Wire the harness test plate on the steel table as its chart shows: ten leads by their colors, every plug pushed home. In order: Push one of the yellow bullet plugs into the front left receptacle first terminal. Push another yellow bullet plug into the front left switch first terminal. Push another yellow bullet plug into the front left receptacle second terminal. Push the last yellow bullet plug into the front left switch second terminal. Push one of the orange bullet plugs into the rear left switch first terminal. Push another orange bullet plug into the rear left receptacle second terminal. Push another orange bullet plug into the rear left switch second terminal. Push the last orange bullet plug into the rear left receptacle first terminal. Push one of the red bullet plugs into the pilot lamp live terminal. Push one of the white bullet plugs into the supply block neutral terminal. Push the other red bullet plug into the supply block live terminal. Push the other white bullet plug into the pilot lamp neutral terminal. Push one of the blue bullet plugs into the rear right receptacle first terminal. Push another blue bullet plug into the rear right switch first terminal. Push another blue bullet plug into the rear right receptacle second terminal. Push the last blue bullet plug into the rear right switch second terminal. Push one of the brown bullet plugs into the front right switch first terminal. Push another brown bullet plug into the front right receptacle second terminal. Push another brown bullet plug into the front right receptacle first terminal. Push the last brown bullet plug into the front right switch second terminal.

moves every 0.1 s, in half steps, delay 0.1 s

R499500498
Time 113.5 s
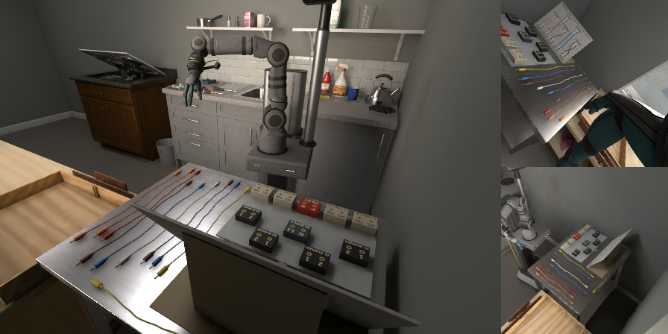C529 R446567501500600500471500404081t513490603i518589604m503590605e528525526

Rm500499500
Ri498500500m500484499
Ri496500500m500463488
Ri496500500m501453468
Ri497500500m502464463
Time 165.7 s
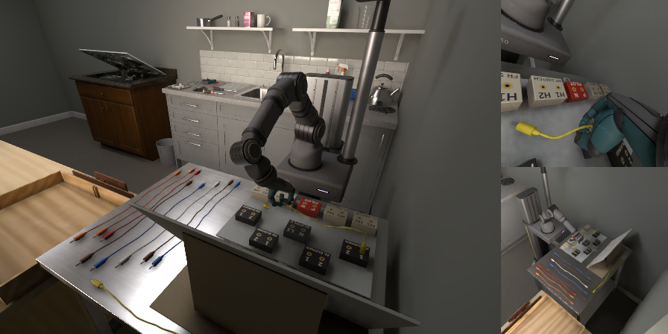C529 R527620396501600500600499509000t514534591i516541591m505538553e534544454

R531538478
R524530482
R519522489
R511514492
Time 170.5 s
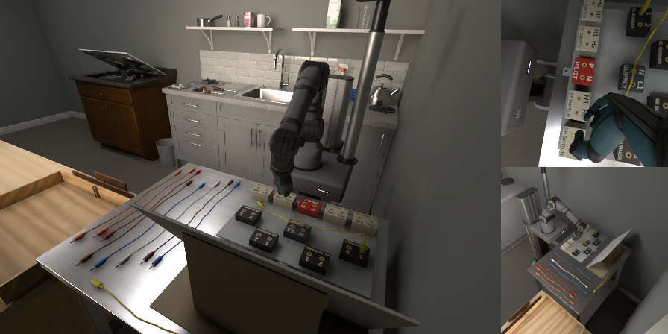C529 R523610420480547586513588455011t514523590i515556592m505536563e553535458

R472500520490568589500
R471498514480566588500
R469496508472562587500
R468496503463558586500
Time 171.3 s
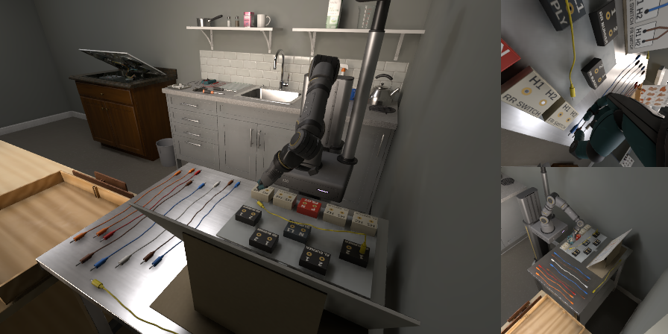C529 R514610421489564576416536458011t514523590i515556592m505536563e561531463

R477506485455526547500
R481518487461520538500
R487536489470514527500
R493550493478508518500
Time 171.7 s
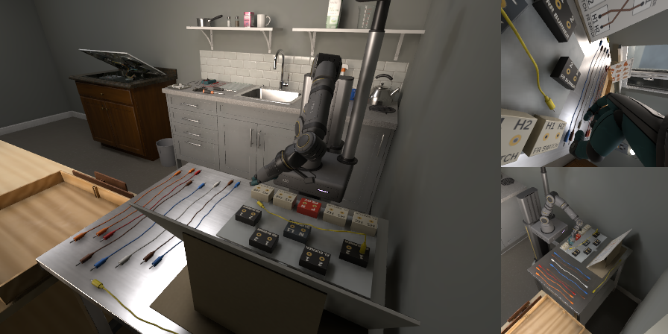C529 R511613419482576562406506465011t514523590i515556592m505536563e563531464

R495550496
R496540498
R497524500498500501500
hold
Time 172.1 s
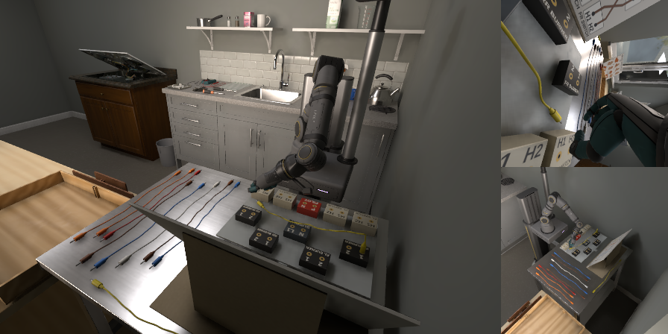C529 R510619418479579558406500467011t514523590i515556592m505536563e563533460

hold
hold
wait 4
R499510496500512500500t500501499i500498499
R499522491500524500500t501506498i501494498m500500498
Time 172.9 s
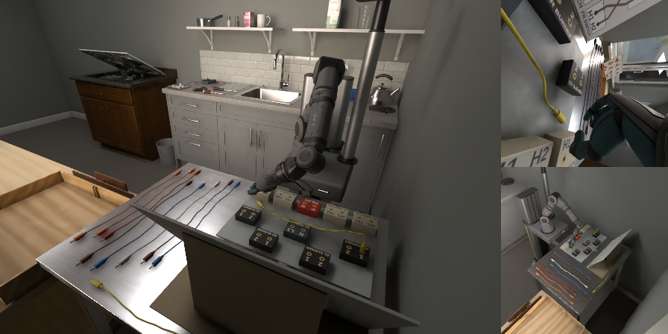C529 R510620418480579558405500468011t514523590i515556592m505536563e563533459

R499540486500536500500t500502499i500498499m500500499
R499552486500540500500t501506498i501495498m500500498e503548429
R500550490500532500500t500498501i500502501m500500501
R499542496t500499501i500499501
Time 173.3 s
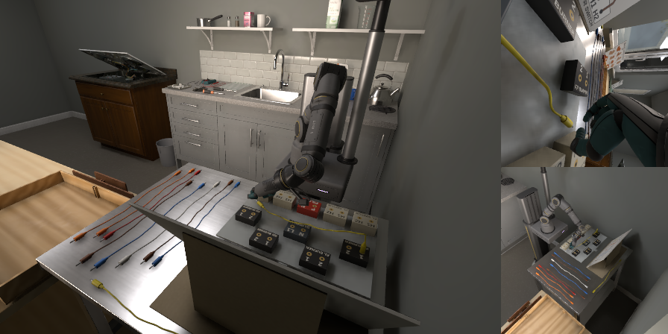C529 R511628416492579561401500487004t515527589i515552590m505536561e564540449

R499528498t500501502i500497502
R498518501t500503501
Rt500504500i500495500
Rt500501499i500498498
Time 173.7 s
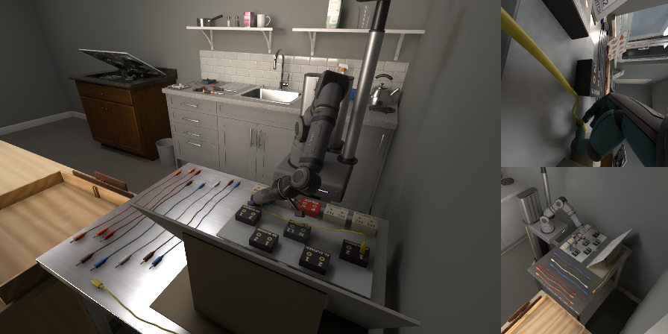C529 R511631416494579562400500490003t515527591i515550592m505536562e564542447

Rt501507496i502492495m500500498
Rt502512493i503488492m500500497
hold
Rt501510496i502490495m500500497
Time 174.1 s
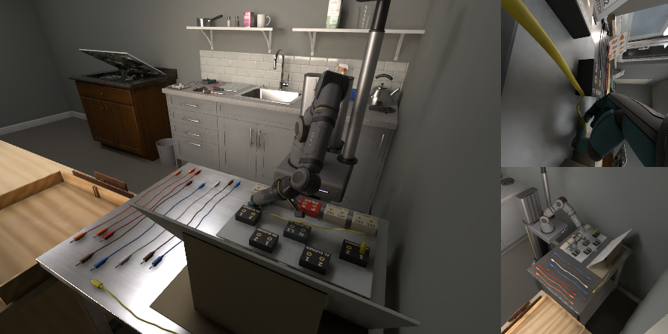C529 R511631416494579561400500490002t515529589i515549591m505536560e564542447

Rt500505498i501494497m500500497
Rt500504498
Rt500506497i501493496m500500497
Rt500505498i501494497
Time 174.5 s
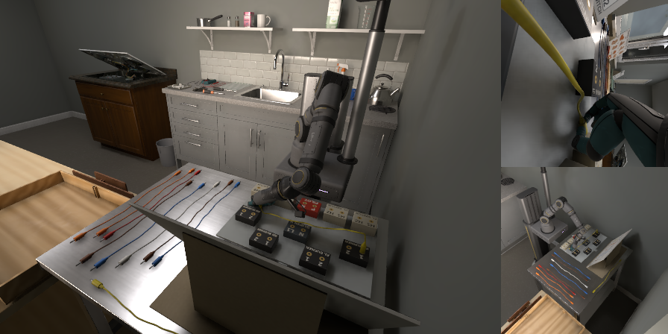C529 R511631416494579561401500490002t515528589i515549591m505536557e564542447

Rt500506498i501493497m500500497
hold
R499492498m500501498
R498476501t501507497i502492496
R497442500i502493496m500501499
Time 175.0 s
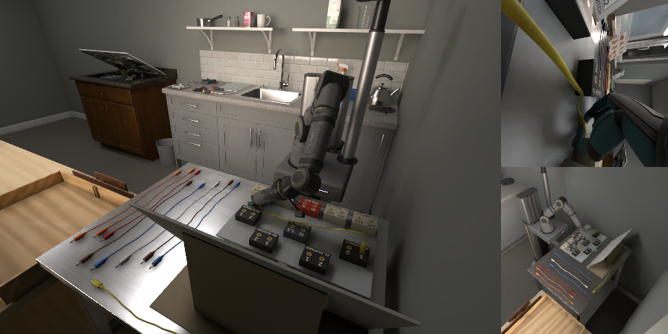C529 R511630416494579561401500490002t515528590i515549592m505537553e564541447

R498400501t500506498i501493497
R502362499499498498500t500506498
R509334499498494494500t501507497i501492495
R519336496496488484500t501509496i502491494
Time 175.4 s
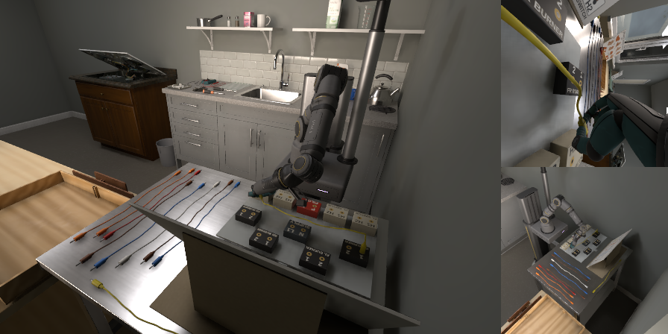C529 R511612415493579561401500489002t515528590i515549592m505538553e563534457

R533358491493480473500t501511495i502489493
R551398485489470461500t501512494i502488492
R568438478485458452500t502513493i502487491
R586470472480448438500t502513493i500486490
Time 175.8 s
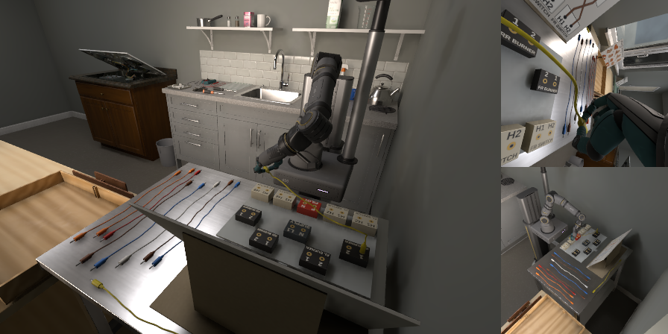C529 R517594414499582557404514477001t514529590i517549592m505538553e562528470

R604488467475438424500
R618496462472428414500i503486491
R627498458469422406500
R632498454467420403500
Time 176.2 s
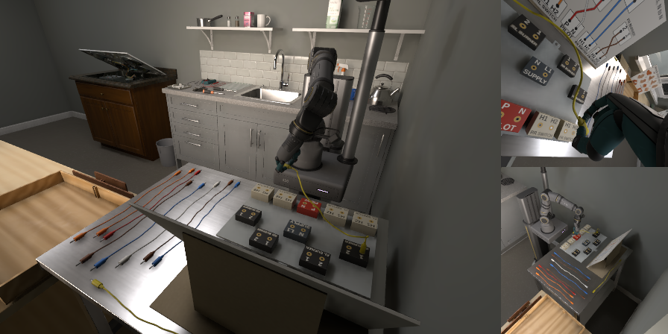C529 R534592409515586548430544444002t515529590i516548592m505538553e561526478

R635500452465420400500
R637500451464420398500
R636502449465418397500
R633502449465420400500
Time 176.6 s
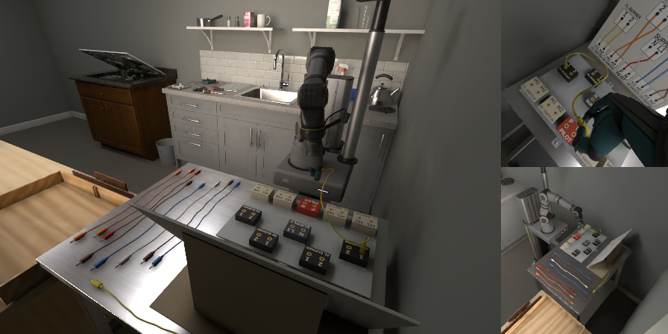C529 R560591401542577547499552415001t515529590i516548592m505538553e560527475

R629502449467424403500
R618504455470432411500t502515493i503485491
R604504460474438420500
R587510467479448434500
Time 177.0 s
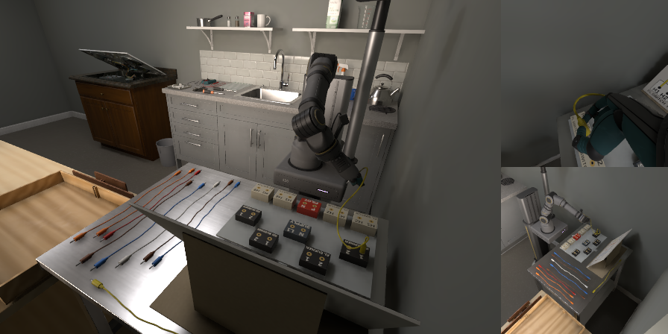C529 R578591394555563555549529418001t514529590i515548592m505538553e558533459

R572520473483460446500
R553542481488470459500e498552432
R533570488493482473500
R518592494496490484500t502514492i503486491
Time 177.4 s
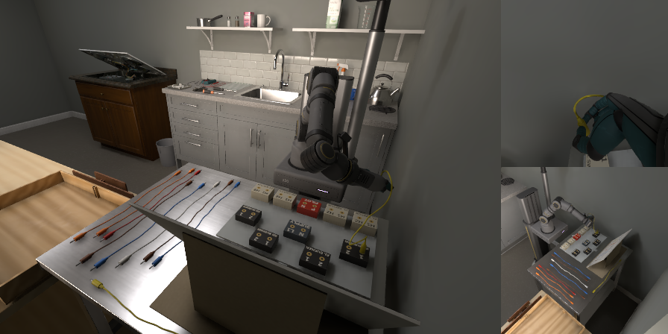C529 R590595390558552563572504431001t514529590i515548592m505538553e557542447

R508606497t502513493i503487492
R502600499t502514493i503486491
R500578500t502516491i503484489
R498550501
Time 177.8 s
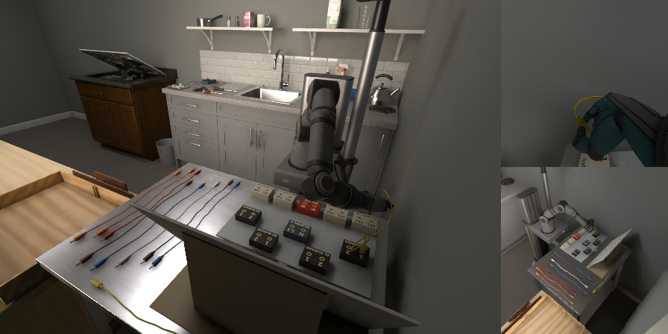C529 R592611390558550564574500433001t514529590i515548592m505538553e556549440

R498526501
Rt502512494i502488492
R498502501t502507497i501492495
hold
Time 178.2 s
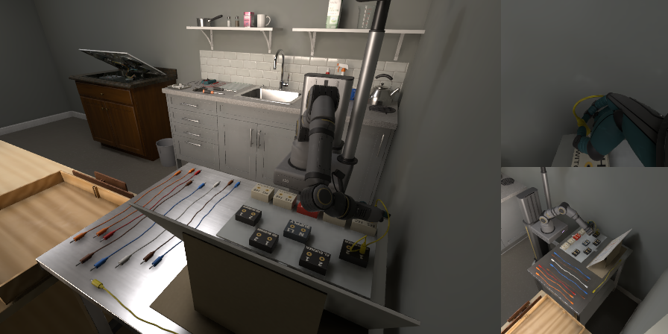C529 R592615390559550564574500433001t514530590i515548592m505538553e556550439

hold
hold
hold
hold
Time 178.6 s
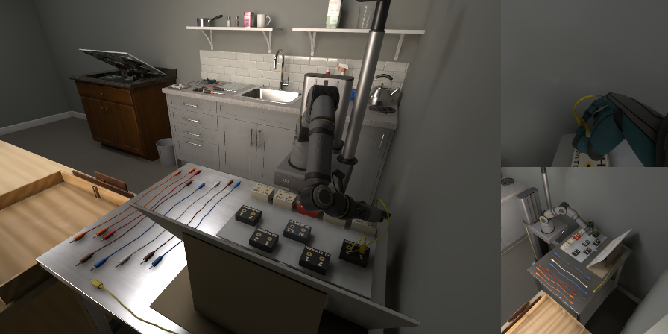C529 R592615390559550564574500433001t515529590i517548593m505538553e556550439

hold
hold
R493506500507498493500
R491512501513498488500
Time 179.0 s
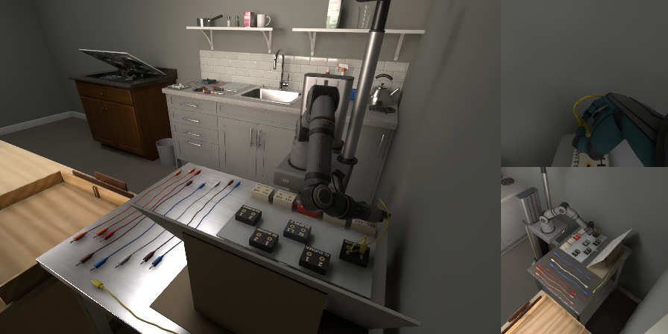C529 R592615390559550564574500433001t515529590i517548592m505538553e556550439

R490518500513500488500
R493516500
R499512498
R503508498
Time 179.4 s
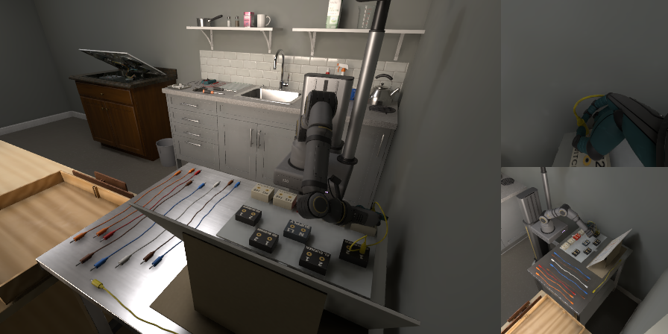C529 R591618390561542567574500433001t515529590i517548592m505538553e554554436

hold
R502502499
Rt500509496i500491495
Rt500510495i500489494
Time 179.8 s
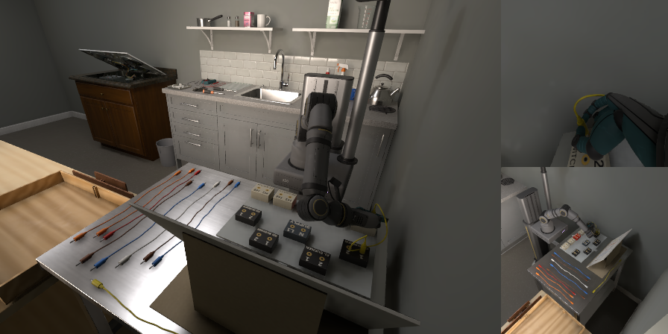C529 R591618389561542567574500433001t515529590i517548592m505538553e554555436

Rt501512494i502488493
Rt501513493i503487491
Rt501515492i503485490
Rt502516491i504484489
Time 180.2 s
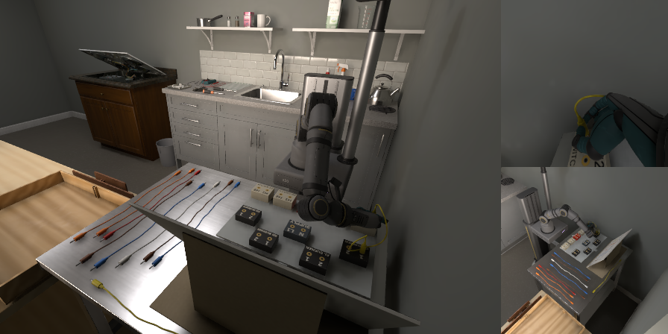C529 R591618389561542567574500433001t515529590i515548593m505538553e554555436

hold
hold
R498504501t502519489i504481487
R498506501t502520488i504481486
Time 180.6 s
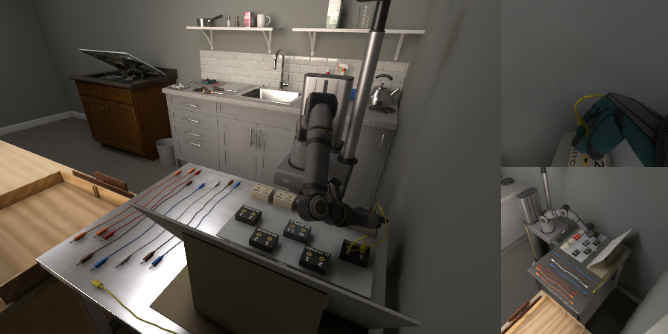C529 R592618389561542567574500433001t515529590i515548593m505538553e554555436

R498506501494500505500
R498506501488500511500
R497504500483500517500
R497502500481500518500
